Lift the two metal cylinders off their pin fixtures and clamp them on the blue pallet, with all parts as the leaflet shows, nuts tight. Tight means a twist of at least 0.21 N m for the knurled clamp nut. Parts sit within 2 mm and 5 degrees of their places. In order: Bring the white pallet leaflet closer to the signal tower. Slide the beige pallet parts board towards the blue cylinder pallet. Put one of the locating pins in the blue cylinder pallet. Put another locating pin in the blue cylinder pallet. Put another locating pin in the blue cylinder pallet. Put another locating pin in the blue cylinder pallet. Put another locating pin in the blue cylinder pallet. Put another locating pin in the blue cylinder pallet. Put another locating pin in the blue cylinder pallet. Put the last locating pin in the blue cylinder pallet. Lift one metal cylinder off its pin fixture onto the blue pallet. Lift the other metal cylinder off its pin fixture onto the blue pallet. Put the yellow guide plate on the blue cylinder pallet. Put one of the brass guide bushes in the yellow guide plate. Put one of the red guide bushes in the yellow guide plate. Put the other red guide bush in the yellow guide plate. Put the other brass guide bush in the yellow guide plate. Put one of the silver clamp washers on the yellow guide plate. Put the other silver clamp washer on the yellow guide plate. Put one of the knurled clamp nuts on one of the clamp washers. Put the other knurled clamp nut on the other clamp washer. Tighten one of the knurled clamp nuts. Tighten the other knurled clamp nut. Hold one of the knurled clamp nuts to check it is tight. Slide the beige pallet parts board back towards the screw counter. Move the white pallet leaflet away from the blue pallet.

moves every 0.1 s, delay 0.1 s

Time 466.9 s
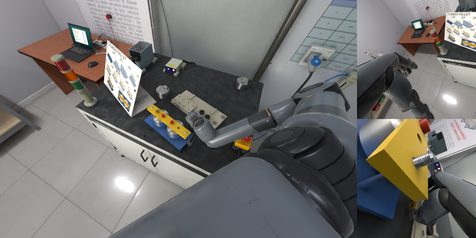C554 R528662361531589533444489582005t516531623i525560624m506545564r486542557e600570314 L372533270500600499547499412096t517513622i529394623m506393625r482393621e386544181 E472554

R501486505496502504500
R500487509492502508500
R501489513490502512500
R501493515489503514500
R502495516489503514500
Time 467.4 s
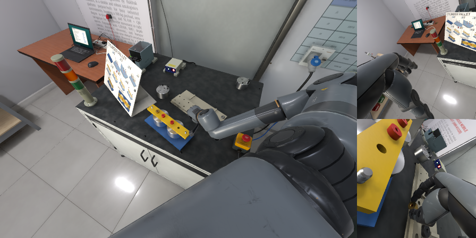C554 R528656364519596522448491585005t516531623i525560624m506545564r486542557e603562313 L372533270500600499547499412096t517513622i529394623m506393625r482393621e386544181 E472554

R501496515489503514500
R501497515489503514500
R501497515490503514500
R502497514490503514500
R502498514490504514500
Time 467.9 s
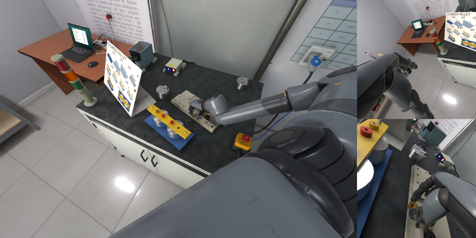C554 R527654372494600502455495589005t516531623i525560624m506545564r486542557e604556312 L372533270500600499547499412096t517513622i529394623m506393625r482393621e386544181 E472554

R502499515490504515500t504513497
R501500515490503515500
R502499515490503515500
R502499514490503514500
R501500514491503514500
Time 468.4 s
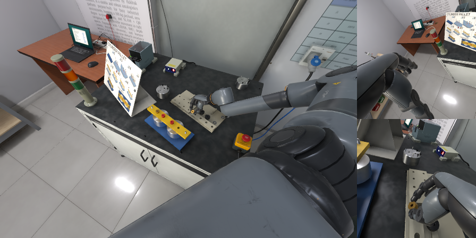C554 R527653378469594487461500592005t516531623i525560624m506545564r486542557e604557313 L372533270500600499547499412096t517513622i529394623m506393625r482393621e386544181 E472554

R500501515491503515500
R502502514491504515500
R501501514492504515500e493515505
R501502514492503515500
R502503513491503516500
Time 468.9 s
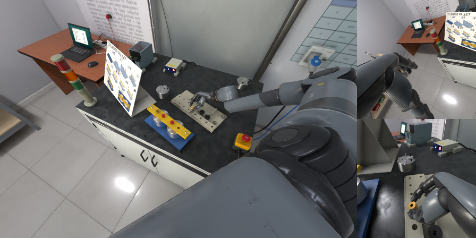C554 R527653386441576474466506594005t516531623i525560624m506545564r486542557e600560317 L372533270500600499547499412096t517513622i529394623m506393625r482393621e386544181 E472554

R501503514492504516500
R501506513492504515500
R500509510494503511500
R500510507496502507500
R500507503498501504500
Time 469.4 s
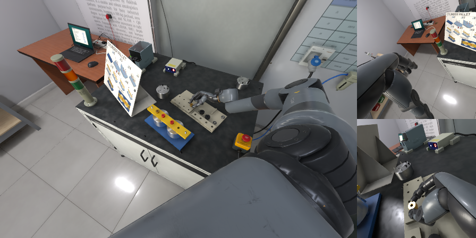C554 R527656393423555469468510594005t516531623i525560624m506545564r486542557e592571320 L372532270500600499547499412096t517513622i529394623m506393625r482393621e386544181 E472554

hold
hold
R500500499
hold
hold
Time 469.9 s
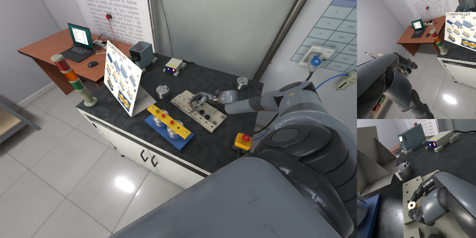C554 R527657393421553468469510594005t516531623i525560624m506545564r486542557e590574321 L372532270500600499547499412096t517513622i529394623m506393625r482393621e386544181 E472554

R500501500
R500503500498500500500
R499504500
R499504500
R500503500
R501502500
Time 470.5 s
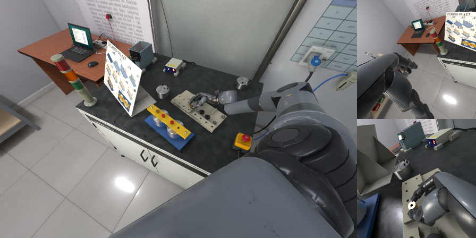C554 R526658393421552467469512594005t516531623i525560624m506545564r486542557e589576321 L372532270500600499547499412096t517513622i529394623m506393625r482393621e386544181 E472554

R500501500
R500502500t505514496
R500502500
R500502500
R500502499
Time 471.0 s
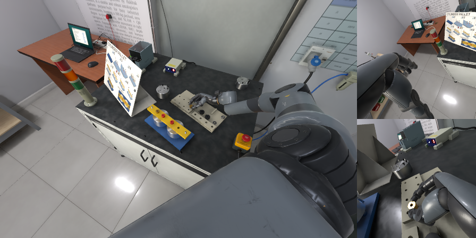C554 R526659393421552468469512594005t517531623i525560624m506545564r486542557e589577321 L372532270500600499547499412096t517513622i529394623m506393625r482393621e386544181 E472554

R500500500
hold
R500500500
Rt502514496
hold
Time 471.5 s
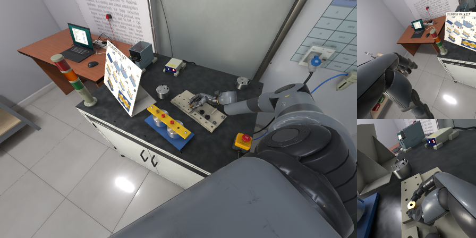C554 R526659393421552467469512594006t518530623i525560624m506545564r486542557e589577321 L372532270500600499547499412096t517513622i529394623m506393625r482393621e386544181 E472554

hold
R500500499t502511497i499490497
R500501499t501504499i500496499
Rt500499500i500501500
R500500500t500498500
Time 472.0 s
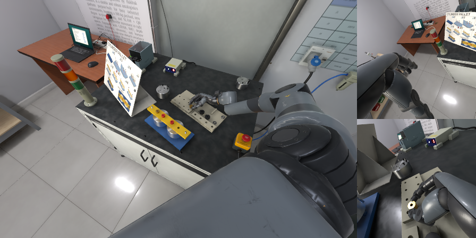C554 R526659393421552468469512594006t517531623i525561625m506545564r486542557e589577321 L372532270500600499547499412096t517513622i529394623m506393625r482393621e386544181 E472554

Rt500498500i500501500
R500498500t500498500i500502500
R500495500t500495500i500505500m500500501r500500501
R500491500t500491500i501510500m500499505r500499505
R500486500m500500506
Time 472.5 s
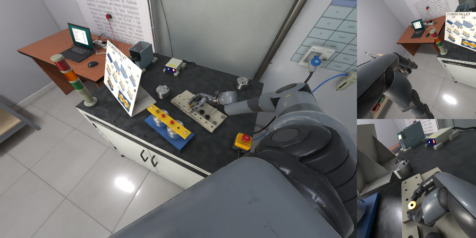C554 R527659393421552468469512594011t517527623i525564625m506545564r486542557e589576321 L372532270500600499547499412096t517513622i529394623m506393625r482393621e386544181 E472554

R500482500m500500506r500499505
R499479500m500500506r500499505
R499479500i500501500r500499505
R499486500m500499503
Rm500500502
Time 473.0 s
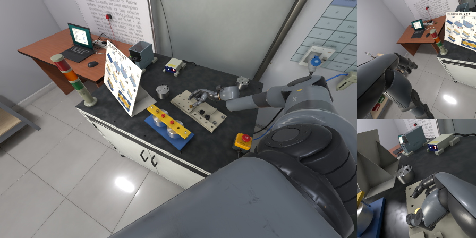C554 R526650393421552468469512594023t517519623i526573625m506544572r487541564e594569320 L372532270500600499547499412096t517513622i529394623m506393625r482393621e386544181 E472554

Rm500500501
hold
hold
Rt500497501i500505501m500500504
Rt500487502i501515502m500502521
Rt500479501i502526500m500522541
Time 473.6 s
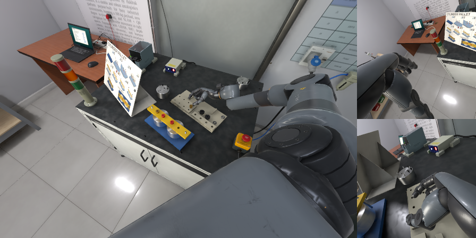C554 R526648393421552467469512594026t517517624i526576625m506544577r487540567e594568320 L372532270500600499547499412096t517513622i529394623m506393625r482393621e386544181 E472554

Rt500473498i503526498m500555544
Rt500480496i502516497m500554528
Rt500488497i501508498m500540509
Rm500519500
hold
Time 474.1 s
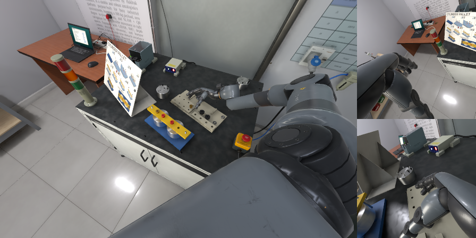C554 R526648393421552467469512594096t517488622i529604624m506598625r487540567e594568320 L372532270500600499547499412096t517513622i529394623m506393625r482393621e386544181 E472554

hold
R499499499503501494500t500503501i500498501m500498500
R498499498506503487500t500509502i499493501m500491500
R498498498507504483500t500511502i499489501m500489500
R497498497507504483500t500511501i499488501m500489500
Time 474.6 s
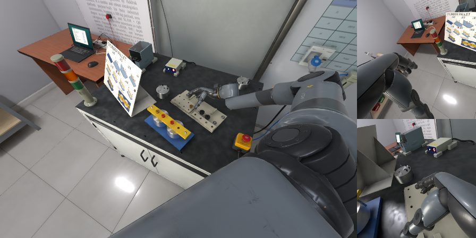C554 R526648393427563473473510596092t517493623i529601625m506601625r487540567e596565319 L372532270500600499547499412096t517513622i529394623m506393625r482393621e386544181 E472554

R497498498507504483500t500511500i499489500m500489500
R497500498507504483500t500509500i499489500m500488500
R497500499506504483500t500510500i499490500m500488500
R497501499506504483500t500511500i499490500m500488500
R497500499506504483500t500509500i499490500m500489500
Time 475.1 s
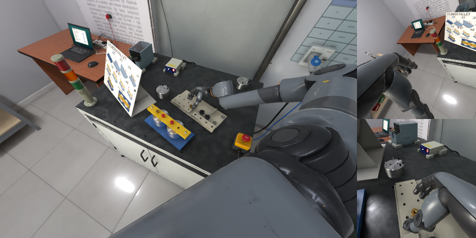C554 R525649392450585486484506598058t517508624i527583625m506583625r487540567e600558317 L372532270500600499547499412096t517513622i529394623m506393625r482393621e386544181 E472554

R497501499506504483500t500509500i500496500m500494500
R497500500505503483500t500498500m500499500
R497502499504503482500t500503499i500496499m500497499r500500499
R497502499504504482500t500501500i500497500m500499500r500500501
R497502499504504483500i500498500m500498500r500499500
